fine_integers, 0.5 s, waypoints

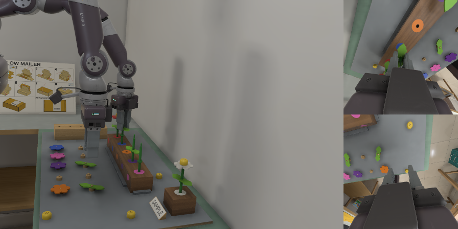R 372 -241 183, 0 0 -100, 0 -100 0, 40. L 536 122 130, 0 0 -100, -90 -43 0, 18. Base. Camera 268 -1025 491, 36 90 -25, 93 -35 10
37180,-24063,18298,31394,2,-58,4042,53565,12239,13046,26565,-16724,-22,1771,0,0,0

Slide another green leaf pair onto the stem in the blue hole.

37184,-24063,18295,31407,2,-17,4042,53631,12193,11870,26565,-16726,-22,0,70,-44,2
